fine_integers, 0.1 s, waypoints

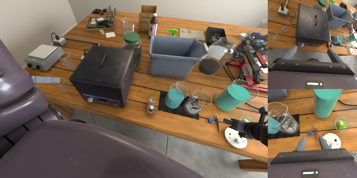R 516 -346 153, 55 9 -83, 17 -99 0, 47. L 206 437 418, 67 -11 -73, 15 -95 28, 110. Base. Camera 118 31 728, 51 26 -82, 44 -90 0
51560,-34647,15253,-29509,-2565,-8915,4660,20552,43685,41824,27155,3653,10287,11000,0,0,0

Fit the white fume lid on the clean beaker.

51039,-36079,14033,-29790,-1269,-9068,4660,20554,43721,41808,27145,3653,10302,11000,-1,-41,-2
